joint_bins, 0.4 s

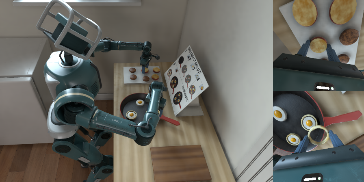R joints 78 26 -85 96 -101 90 15, 460 -74 91, 2 1 -100, 81 -58 1, 68. L joints 48 52 -45 80 64 -94 -19, 500 400 33, 0 2 -100, -58 -81 -1, 56. Torso joints 380. Base. Camera 190 -853 1068, 14 70 -70, 99 -16 3

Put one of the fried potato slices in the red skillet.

130 78 120 114 127 128 165 148 141 131 133 135 134 109 131 125 128 128 128 128
